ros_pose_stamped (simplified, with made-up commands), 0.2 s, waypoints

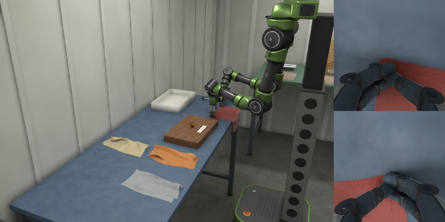R 455 -214 875, 0 21 -98, -12 -97 -20, 0, tips 0 -1 142, 12 0 145, -12 2 145. L 454 2 875, 0 1 -100, 4 -100 -1, 0, tips 0 1 143, 12 0 145, -12 -1 145. Base. Camera -73 1870 1690, 39 -84 -38, -91 -42 -1
right_pose: {position: {x: 0.4553, y: -0.2135, z: 0.8749}, orientation: {x: -0.993, y: 0.060, z: 0.006, w: 0.103}}
right_gripper: {position: 0.0000}
right_thumb: {thumb_x: 0.0000, thumb_y: -0.0007, thumb_z: 0.1421}
right_index: {index_x: 0.0115, index_y: 0.0001, index_z: 0.1448}
right_middle: {middle_x: -0.0115, middle_y: 0.0016, middle_z: 0.1450}
left_pose: {position: {x: 0.4539, y: 0.0024, z: 0.8754}, orientation: {x: -1.000, y: -0.021, z: 0.002, w: 0.007}}
left_gripper: {position: 0.0000}
left_thumb: {thumb_x: 0.0000, thumb_y: 0.0014, thumb_z: 0.1426}
left_index: {index_x: 0.0115, index_y: -0.0004, index_z: 0.1449}
left_middle: {middle_x: -0.0115, middle_y: -0.0005, middle_z: 0.1448}
base: {forward: 0.0000, left: 0.0000, turn_left: 0.000}

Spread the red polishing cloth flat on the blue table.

right_pose: {position: {x: 0.4757, y: -0.2123, z: 0.8746}, orientation: {x: -0.993, y: 0.060, z: 0.005, w: 0.103}}
right_thumb: {thumb_x: 0.0000, thumb_y: 0.0125, thumb_z: 0.1338}
right_index: {index_x: 0.0115, index_y: -0.0121, index_z: 0.1387}
right_middle: {middle_x: -0.0115, middle_y: -0.0106, middle_z: 0.1382}
left_pose: {position: {x: 0.4735, y: 0.0032, z: 0.8738}, orientation: {x: -1.000, y: -0.021, z: 0.002, w: 0.007}}
left_thumb: {thumb_x: 0.0000, thumb_y: -0.0136, thumb_z: 0.1345}
left_index: {index_x: 0.0115, index_y: 0.0118, index_z: 0.1379}
left_middle: {middle_x: -0.0115, middle_y: 0.0115, middle_z: 0.1387}
base: {forward: -0.0001, left: 0.0000, turn_left: 0.000}
